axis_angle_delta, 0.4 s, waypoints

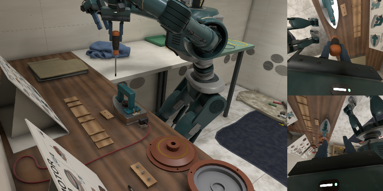R 475 10 315, -33 44 -83, -60 -78 -17, 50. L 430 173 304, 3 0 -100, 100 -9 3, 28. Base. Camera 494 1134 558, -17 -86 -48, -98 17 4

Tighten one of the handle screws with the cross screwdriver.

right position: 0.0 0.0 0.0
left position: 0.0 0.8 -4.6; rotation: 0.07 0.56 0.82 2.4; gripper: 0.8
base: 0.0 0.0 0.0
